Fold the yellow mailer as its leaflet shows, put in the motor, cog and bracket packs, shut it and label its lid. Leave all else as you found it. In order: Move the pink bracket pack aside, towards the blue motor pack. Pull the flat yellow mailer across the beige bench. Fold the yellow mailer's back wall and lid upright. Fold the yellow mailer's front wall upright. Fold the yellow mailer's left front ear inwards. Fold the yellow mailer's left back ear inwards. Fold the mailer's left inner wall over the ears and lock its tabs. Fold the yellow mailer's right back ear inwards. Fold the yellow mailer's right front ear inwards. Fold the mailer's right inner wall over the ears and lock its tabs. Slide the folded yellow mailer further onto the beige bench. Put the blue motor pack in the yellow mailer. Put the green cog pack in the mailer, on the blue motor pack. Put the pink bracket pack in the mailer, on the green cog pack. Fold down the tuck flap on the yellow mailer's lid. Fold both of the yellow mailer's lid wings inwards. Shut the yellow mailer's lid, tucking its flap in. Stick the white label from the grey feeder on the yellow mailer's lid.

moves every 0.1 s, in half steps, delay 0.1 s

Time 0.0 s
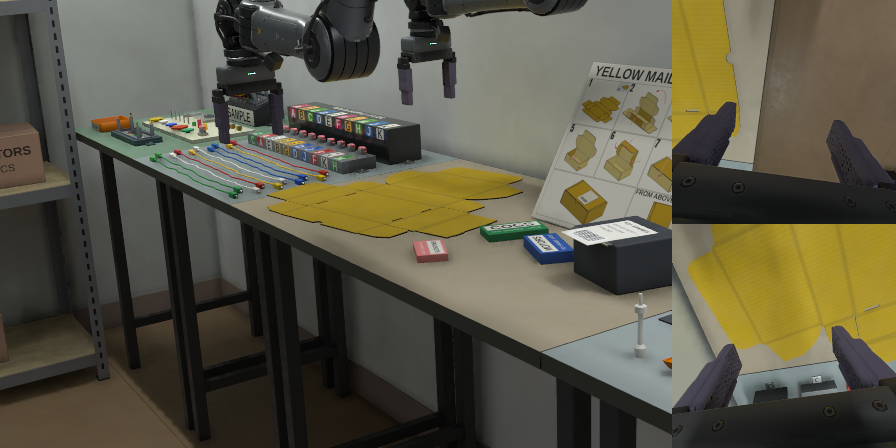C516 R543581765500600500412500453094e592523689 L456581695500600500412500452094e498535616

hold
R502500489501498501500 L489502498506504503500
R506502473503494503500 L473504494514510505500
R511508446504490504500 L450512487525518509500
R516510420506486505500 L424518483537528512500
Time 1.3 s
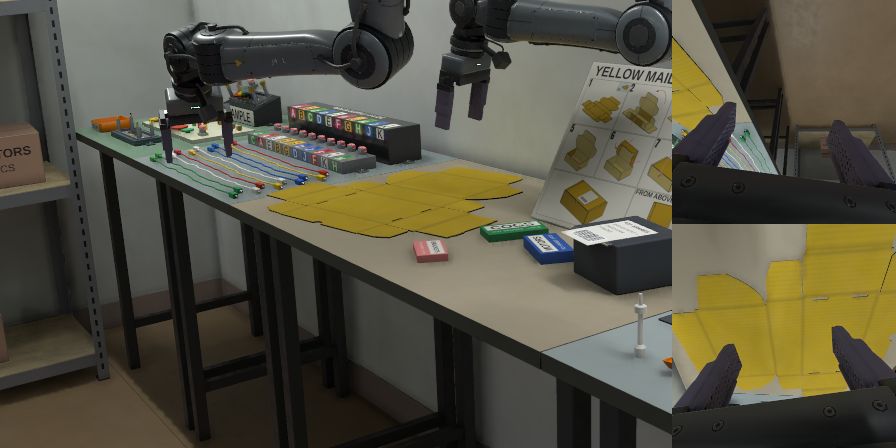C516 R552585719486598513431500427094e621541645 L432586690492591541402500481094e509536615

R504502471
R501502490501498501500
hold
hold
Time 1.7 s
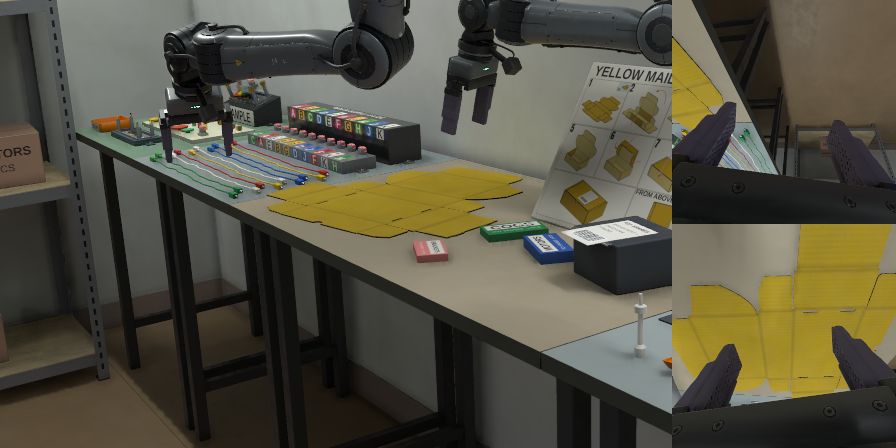C516 R553586711483597515435501424094e627541639 L432586690492591541402500481094e509536615

R500500500
B500502498
B500505492
B500511484
B500517476
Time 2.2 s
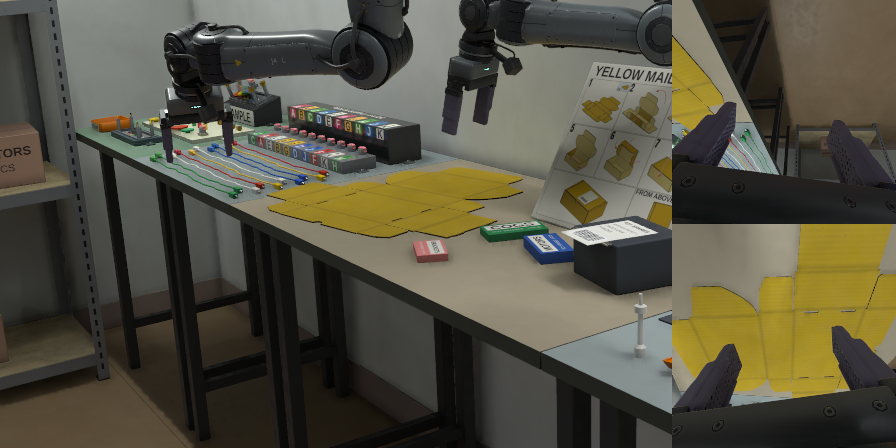C516 R554586710483597515434500425094e626541638 L432586691493591541402500482094e509536615

B500522468
L498500499 B500527461
B501532454
B501536448
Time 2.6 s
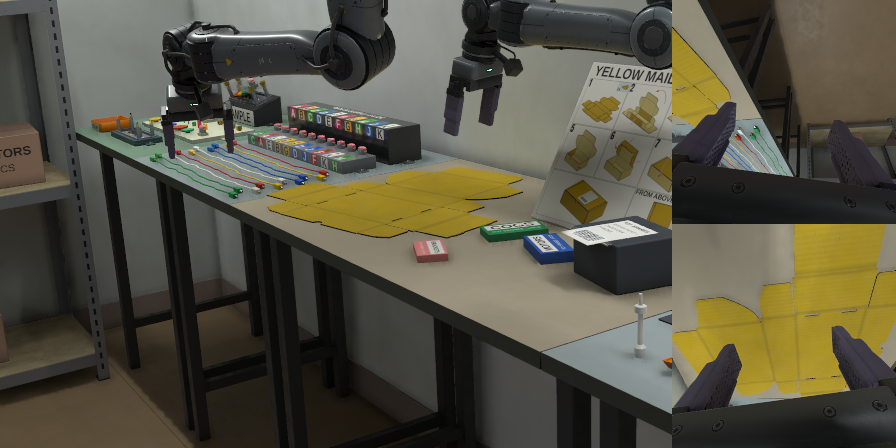C516 R555586708484597517428500430094e621541628 L432586698496591542401500489094e501536616

B501540442
B502543436
B502546432
B502549428
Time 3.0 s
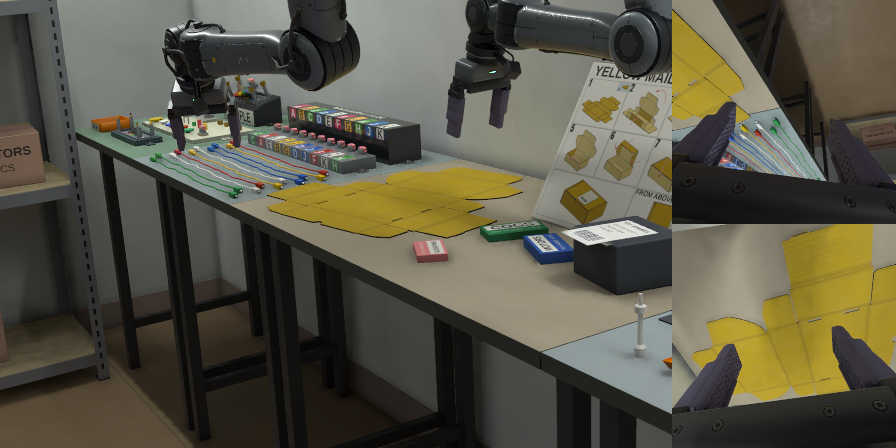C516 R557586702487597519418500443094e607541612 L435586713503591542400500506094e488536622

B503552424
B503554422
B503555420
B503555420
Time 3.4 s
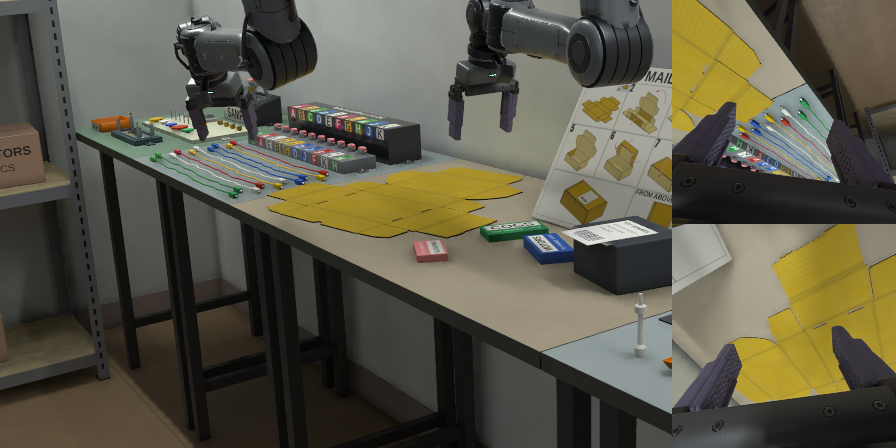C516 R558586693492597522406500466094e586541594 L443586736514591540405500532094e472536632

B503555420
B503554421
B503554421
B503552424
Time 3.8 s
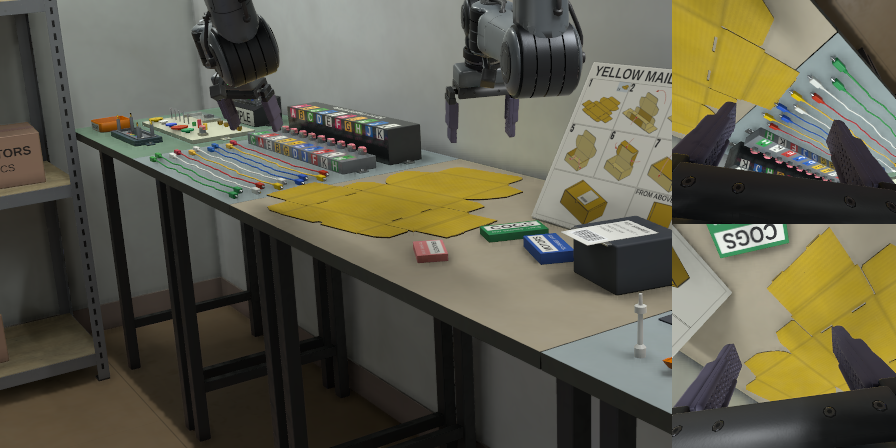C516 R557586685498597523400500491094e560541582 L456586755523591535416500554094e459536647

B503550427
B502547431
B502544435
B501540441
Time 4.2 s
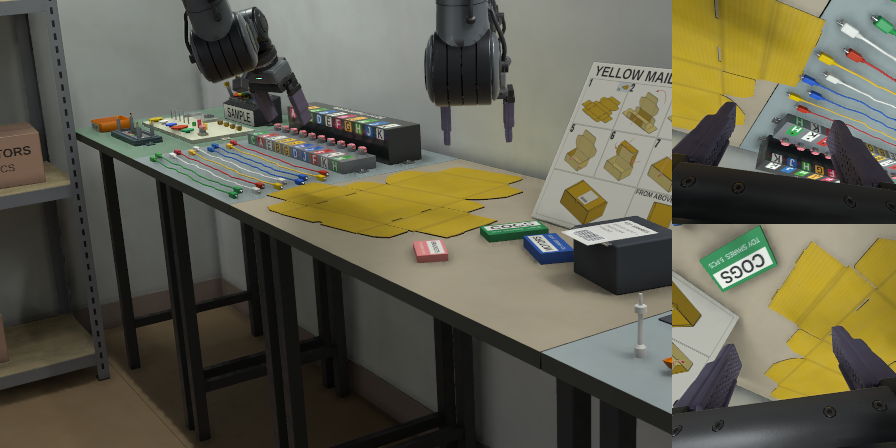C516 R555586678503597523401500514094e534541577 L472586769531591529431500572094e450536663

B501537447
B501532453
B501528459
B500523467
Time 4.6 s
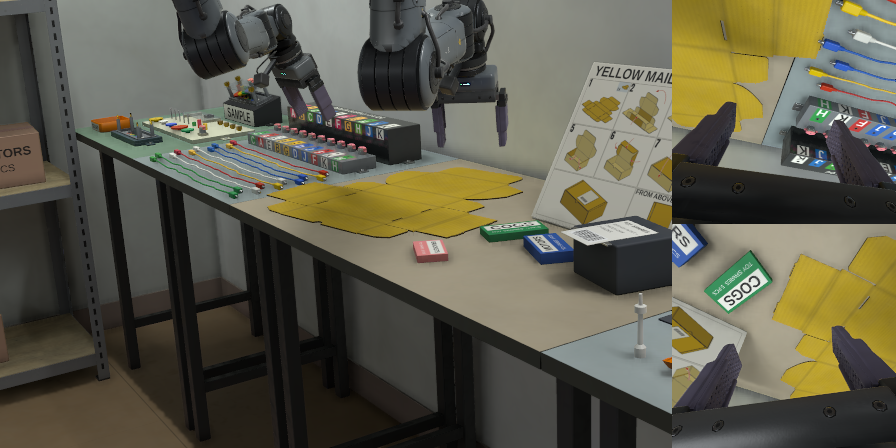C516 R551586673507597522405500530094e514541577 L485586777535591523444500583094e446536676

B500517474
B500511482
B499504490
hold
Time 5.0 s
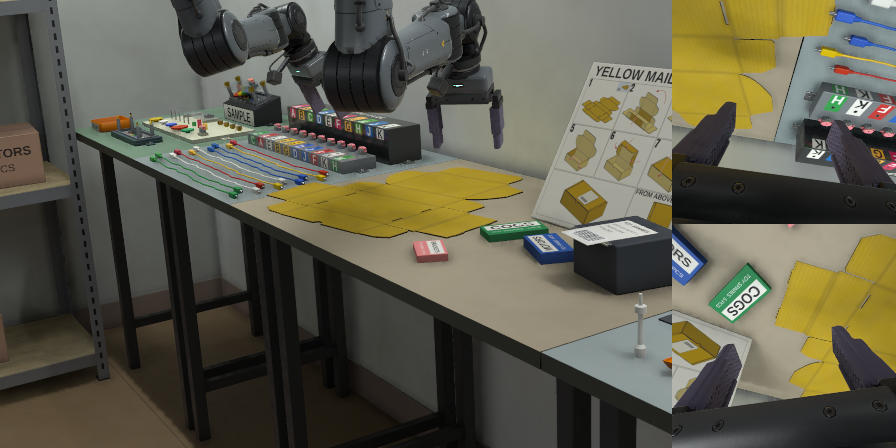C516 R550586670509597521408500538094e504541578 L493586779537591520451500587094e445536682

hold
hold
hold
hold
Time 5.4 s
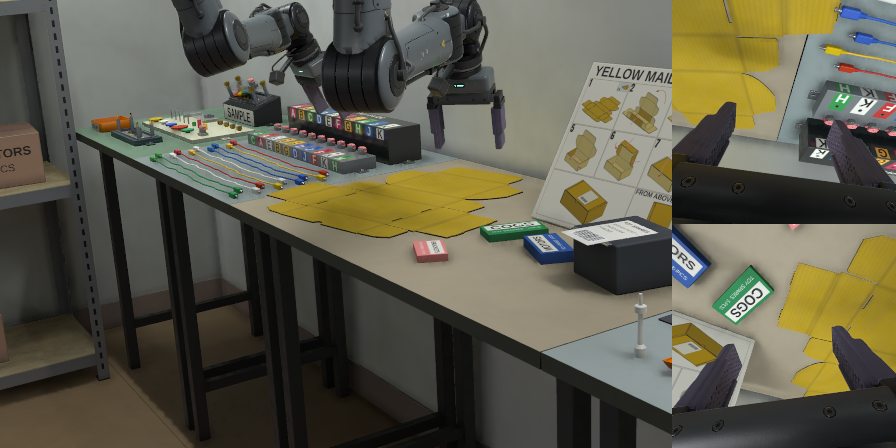C516 R550586669509597521408500539094e504541577 L494586779537591520452500588094e445536682

hold
R492504491496492500480
R482510478492484502500
R467520459486476504500
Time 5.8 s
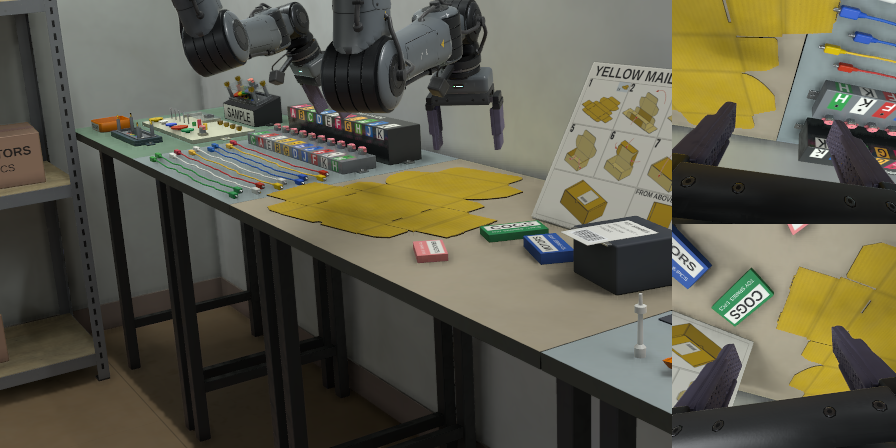C516 R549586668508598519406501535094e504541577 L494586779537591520452500588094e445536682

R452530442481470504500
R444542431481468504500
R443552429484470505500
R448562438486474504500
